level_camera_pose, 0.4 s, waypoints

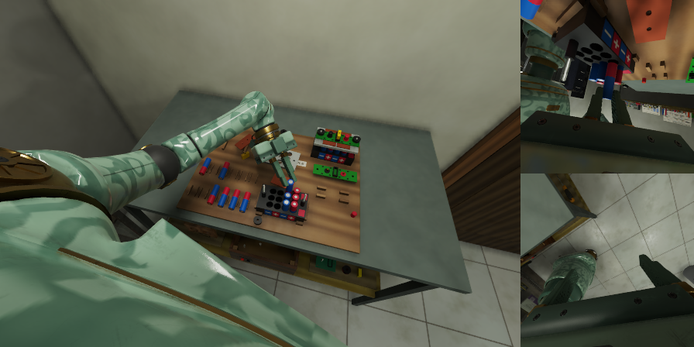R 526 463 -54, 0 100 0, 84 0 -54, 110. L 77 498 328, 42 56 -71, 86 0 50, 17. Base. Head 32 55. Camera 608, 0 82 58, 100 0 0
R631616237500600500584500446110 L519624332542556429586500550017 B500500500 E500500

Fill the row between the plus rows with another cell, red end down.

R632616237 L519627332542557429586500550000
